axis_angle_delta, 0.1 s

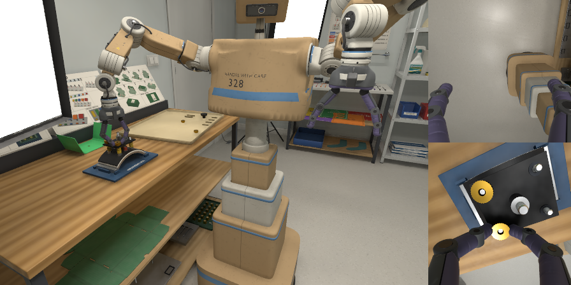R 409 -448 123, 0 0 -100, -91 42 0, 18, tips 0 -16 145, 0 18 145. L 389 332 285, 0 0 -100, 0 -100 0, 126, tips 0 75 146, 0 -74 147. Base. Camera 1048 305 485, -83 -41 -38, -44 90 -2

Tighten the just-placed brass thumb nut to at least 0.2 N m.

right position: 0.0 0.0 0.1; rotation: 0.01 0.01 -1.00 6.7; gripper: 0.3; thumb: 0.0 3.3 -1.9; index: 0.0 -4.5 -3.0
left position: 0.0 0.0 0.0
base: 0.0 0.0 0.0
